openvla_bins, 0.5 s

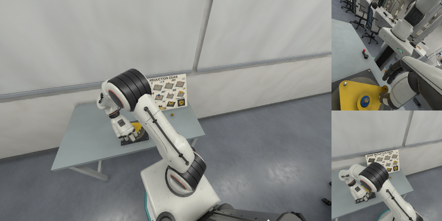R -241 181 793, 2 65 76, 68 55 -49, 38, tips 21 36 176, 34 96 178, 8 96 178, -14 57 90, -30 55 82. Camera 804, 0 -64 -77

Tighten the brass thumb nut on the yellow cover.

146 149 112 130 126 130 66 127 131 127 128 128 128 128 128 128 128 128 129 127 129 130
